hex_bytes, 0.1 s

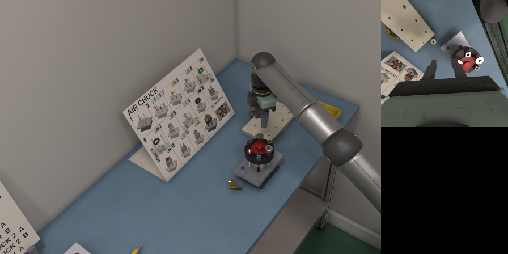R 139 1078 1118, -2 100 -4, 30 -3 -95, 41. Base. Camera 1256, -6 70 71, 100 9 0

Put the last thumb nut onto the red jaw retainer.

8377AE8798017D3684A16800800800
